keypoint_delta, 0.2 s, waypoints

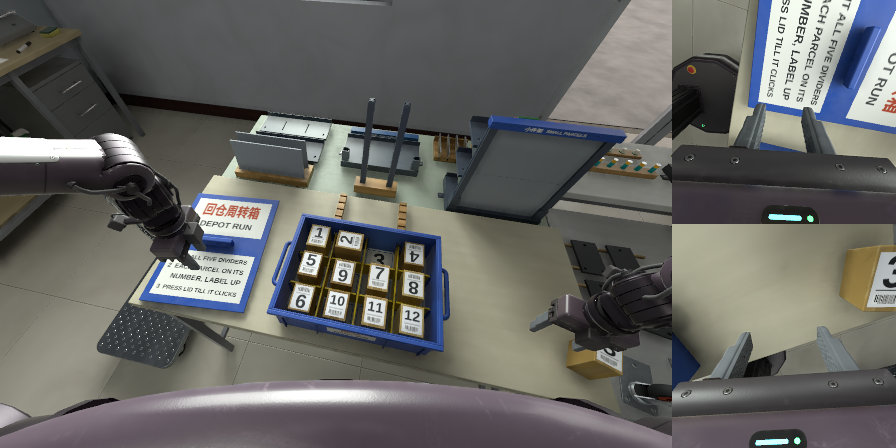R 464 595 141, 0 100 0, 88 0 -47, 72. L -324 550 305, 0 100 0, 0 0 100, 40. Base. Head 0 54. Camera 1514, 0 81 59, 100 0 0

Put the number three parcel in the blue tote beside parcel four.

R551502491503500504500500498 L500500500 B500500500
